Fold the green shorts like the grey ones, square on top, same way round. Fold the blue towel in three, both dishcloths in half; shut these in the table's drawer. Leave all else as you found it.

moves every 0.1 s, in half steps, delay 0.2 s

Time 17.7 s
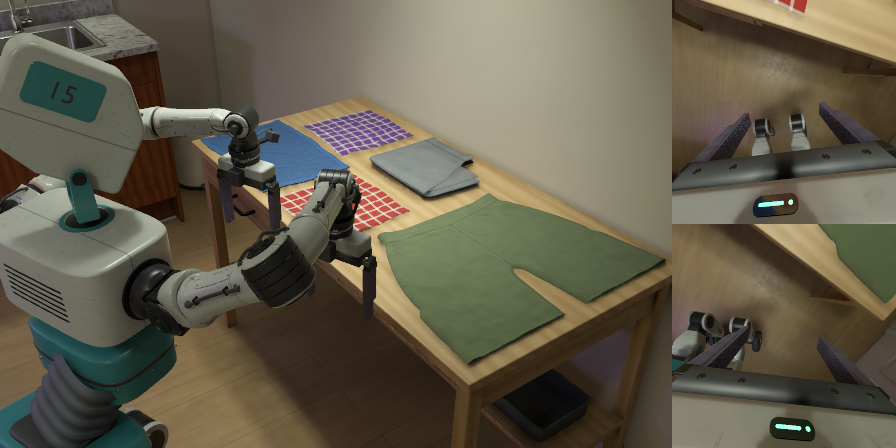C530 R495712527500600500583500444128e476639455 L445710597500600500583500444128e373653615

hold
R500496500 L500496500
R500486500e500486500 L500486500e500486500
R500474500e500472500 L500474500e500472500
R500462500e500462500 L500462500e500462500
R500454500e498458499 L500454500e501458498
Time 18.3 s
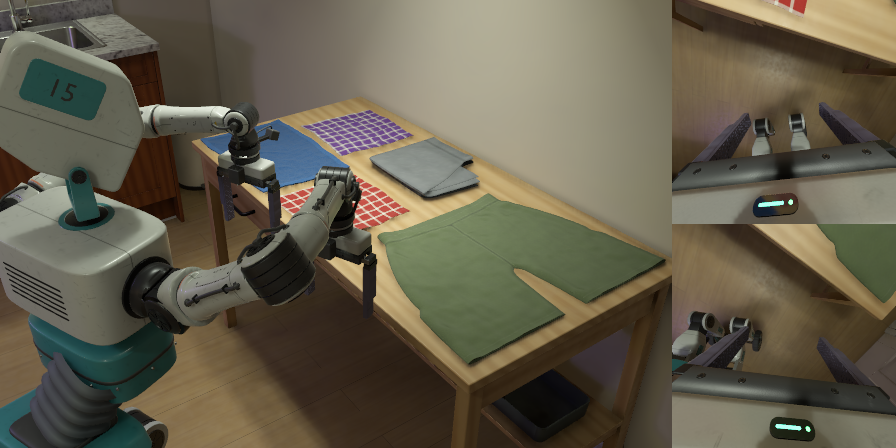C530 R495710527500600500583500444128e476638455 L446707597500600500583500444128e373652615

R500448500e498456499 L500450500e501456498
R500454500e500458500 L500454500e500456500
R500458500e500458500 L500456500e500456500
R500460500e500458500 L500458500e500458500
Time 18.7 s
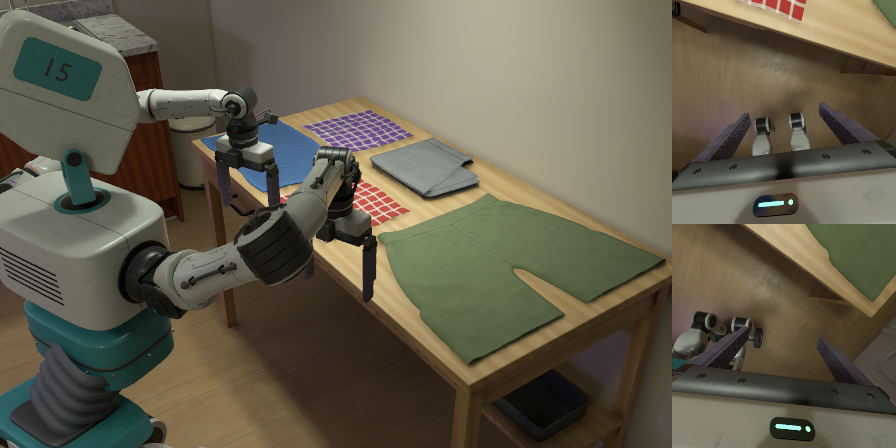C530 R495700527500600500583500444128e475629455 L445697597500600500583500444128e373643614

R500458500e500458500 L500458500e500460500
R500458500e500458500 L500460500e500460500
R500460500e500460500 L500462500e500460500
R500462500e500462500 L500462500e500460500
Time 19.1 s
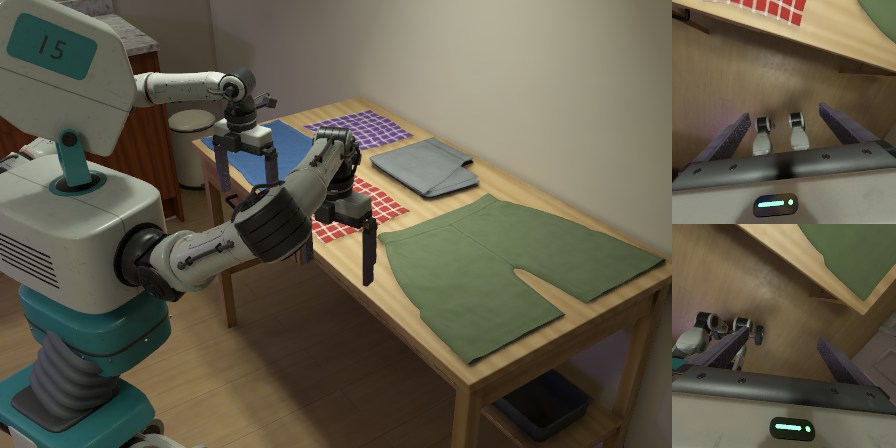C530 R495691527500600500583500444128e475620455 L445688597500600500583500444128e373633614

R500462500e500462500 L500460500e500460500
R500462500e500460500 L500462500e500462500
R500462500e500460500 L500462500e500462500
R500466500e502462501 L500464500e499462502
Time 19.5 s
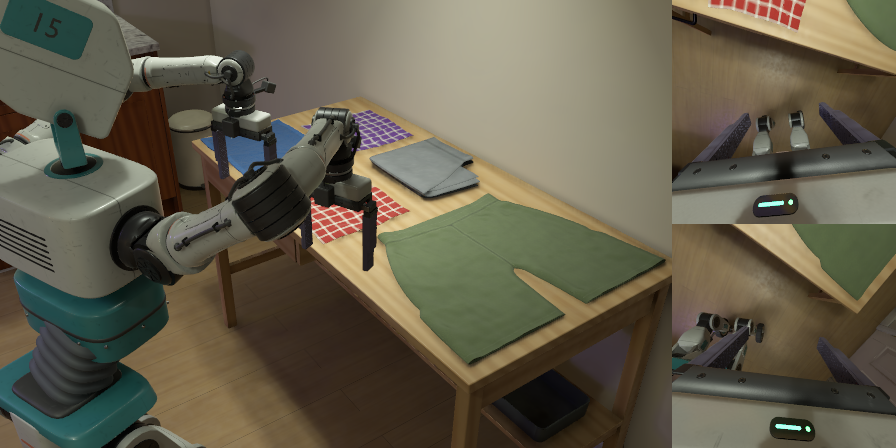C530 R495682527500600500583500444128e475611455 L445679597500600500583500444128e373624614

R500472500e504464499 L500472500e499464504
R500484500e503476499 L500486500e499478504
hold
hold
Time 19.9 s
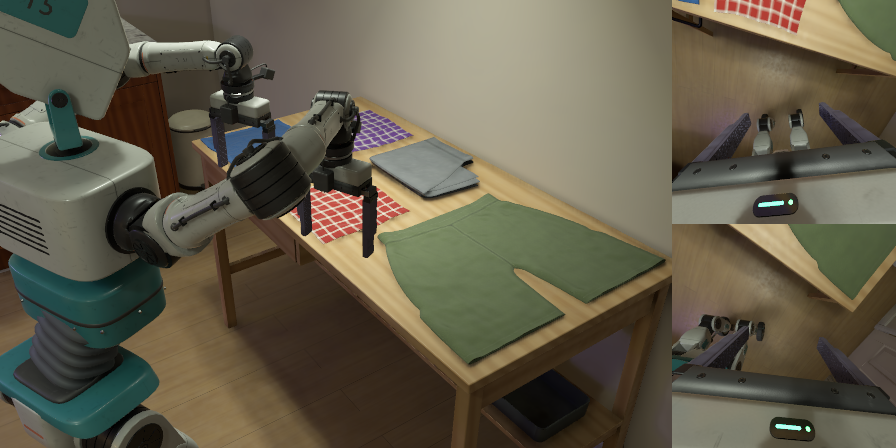C530 R495675527500600500583500444128e476603455 L445672597500600500583500445128e373616615

hold
R500498500
L500498500
L508486518503504497500
